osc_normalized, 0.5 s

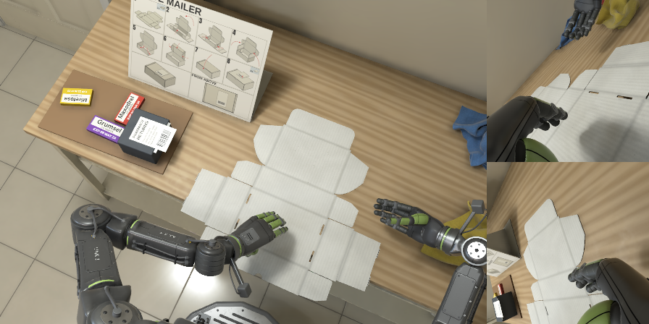R 531 -221 958, -18 98 5, 59 14 -80, 96, tips 15 -12 123, 21 105 124, 4 106 126, -13 107 122, -28 104 102. L 374 32 861, 22 -14 -97, -80 54 -26, 96, tips 15 12 123, 21 -106 124, 4 -106 126, -13 -107 122, -28 -104 102. Base. Camera 117 -10 2058, 34 14 -93, 37 -93 0

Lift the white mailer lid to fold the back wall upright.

[0.097, -0.029, -0.212, 0.355, 0.195, -0.168, -1.00, 0.000, 0.000, 0.000, 0.000, 0.000, 0.000, 0.000, 0.000, 0.000, 0.000, 0.000, 0.000, 0.000, 0.000, 0.000, 0.000, 0.000, 0.000, 0.000, 0.000, 0.000, -1.00, 0.000, 0.000, 0.000, 0.000, 0.000, 0.000, 0.000, 0.000, 0.000, 0.000, 0.000, 0.000, 0.000, 0.000, 0.000, 0.000, 0.000, 0.000]
